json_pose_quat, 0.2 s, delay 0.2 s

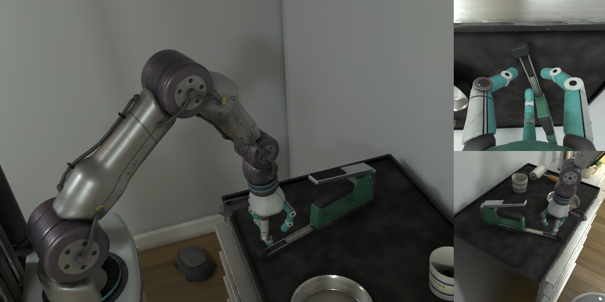R 426 129 60, 8 3 -100, 51 86 7, 39, tips 0 -27 123, 23 13 123, -23 13 123. Camera 214 -641 837, 15 81 -57, 96 -25 -11
{"arm": {"position": [0.426, 0.129, 0.060], "rotation": [0.036, 0.263, 0.964, 0.024], "gripper": 0.039, "thumb": [0.000, -0.027, 0.123], "index": [0.023, 0.013, 0.123], "middle": [-0.023, 0.013, 0.123]}}

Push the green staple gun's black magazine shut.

{"arm": {"position": [0.414, 0.124, 0.061], "rotation": [0.051, 0.398, 0.915, 0.046], "middle": [-0.022, 0.013, 0.123]}}
